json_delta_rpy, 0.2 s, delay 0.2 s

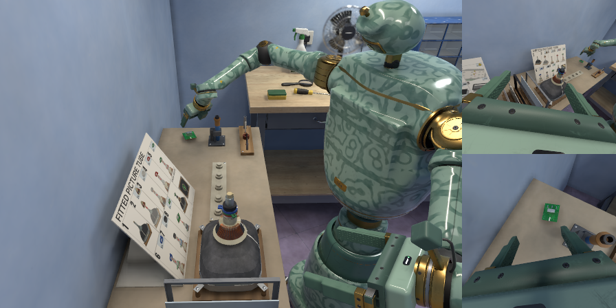R 463 -622 931, 19 -53 -83, -93 -36 1, 85. L 533 393 1210, 49 -81 -31, -87 -50 -8, 110. Base. Camera 798 645 1620, -32 -77 -56, -92 38 -1

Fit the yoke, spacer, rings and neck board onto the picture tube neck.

{"right": {"position": {"x": -5.1, "y": -34.4, "z": -23.2}, "rotation": {"roll": 0.5, "pitch": 0.2, "yaw": -7.7}}}
